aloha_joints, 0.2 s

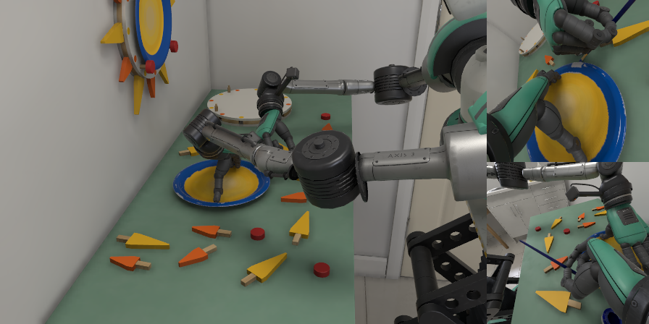R joints 48 52 -37 91 116 -84 -19, 438 -162 62, -61 39 -69, 52 85 2, 0, tips 18 38 106, 19 54 108, 7 45 62, -10 43 56, -22 42 51. L joints 85 -3 -78 41 101 -64 -58, 583 -131 2, 0 -1 -100, 4 100 -1, 96, tips 15 37 105, 21 -130 107, 4 -131 108, -13 -131 105, -31 -125 83. Torso joints 191. Base. Camera 331 878 603, 18 -87 -46, -98 -19 -3
[1.480, -0.058, -1.358, 0.707, 1.760, -1.108, -1.014, 1.00, 0.015, 0.037, 0.105, 0.021, -0.130, 0.107, 0.004, -0.131, 0.108, -0.013, -0.131, 0.105, -0.031, -0.125, 0.083, 0.840, 0.899, -0.653, 1.592, 2.033, -1.466, -0.335, 0.00, 0.018, 0.038, 0.106, 0.019, 0.054, 0.108, 0.007, 0.045, 0.062, -0.010, 0.043, 0.056, -0.022, 0.042, 0.051, 0.191, 0.000, 0.000, 0.000]

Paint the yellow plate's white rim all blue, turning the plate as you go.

[1.477, -0.066, -1.362, 0.696, 1.759, -1.112, -1.020, 1.00, 0.016, 0.039, 0.103, 0.021, -0.129, 0.107, 0.005, -0.133, 0.108, -0.013, -0.131, 0.105, -0.031, -0.125, 0.083, 0.885, 0.862, -0.664, 1.510, 2.033, -1.551, -0.386, 0.00, 0.020, 0.058, 0.095, 0.026, 0.030, 0.080, 0.007, 0.045, 0.062, -0.010, 0.043, 0.056, -0.022, 0.042, 0.051, 0.190, 0.000, 0.000, 0.000]
